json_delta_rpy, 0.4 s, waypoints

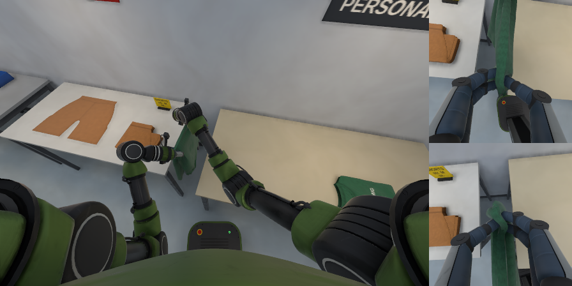R 658 143 1200, 53 -12 -84, -21 -98 1, 1, tips 0 -9 142, 12 9 145, -12 10 145. L 455 191 1199, 53 -12 -84, -22 -98 1, 2, tips 0 10 142, 12 -10 145, -12 -9 145. Base. Head 0 57. Camera 105 5 1831, 54 0 -84, 0 -100 0

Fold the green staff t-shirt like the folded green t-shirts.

{"right": {"position": {"x": -0.6, "y": -0.6, "z": 0.5}, "rotation": {"roll": 0.0, "pitch": -0.1, "yaw": 0.0}, "grip": 0.00, "thumb": {"thumb_x": 0.0, "thumb_y": 22.9, "thumb_z": -13.0}, "index": {"index_x": 0.0, "index_y": -18.2, "index_z": -9.1}, "middle": {"middle_x": 0.0, "middle_y": -18.7, "middle_z": -9.1}}, "left": {"position": {"x": -1.0, "y": -0.6, "z": 0.8}, "rotation": {"roll": 0.0, "pitch": -0.1, "yaw": 0.0}, "grip": 0.00, "thumb": {"thumb_x": 0.0, "thumb_y": -22.8, "thumb_z": -13.1}, "index": {"index_x": 0.0, "index_y": 19.0, "index_z": -9.5}, "middle": {"middle_x": 0.0, "middle_y": 18.8, "middle_z": -8.7}}, "base": {"forward": 5.5, "left": 26.7, "turn_left": 0.0}, "head": {"pan": -0.2, "tilt": 0.1}}
